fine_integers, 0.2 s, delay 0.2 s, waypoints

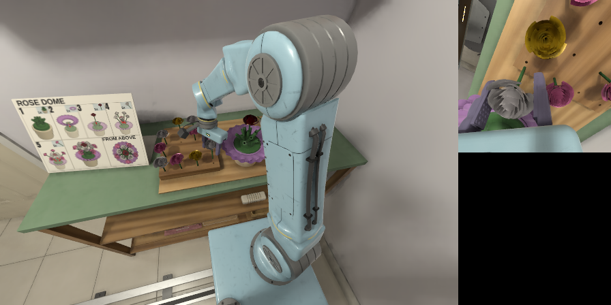R 428 169 922, -16 16 -97, 73 68 0, 51. Camera 15 168 1369, 62 -13 -77, -21 -98 0
42810,16857,92188,-11732,-26838,-1303,5086

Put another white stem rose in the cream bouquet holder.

42800,16824,93294,-11590,-26796,-1394,4215
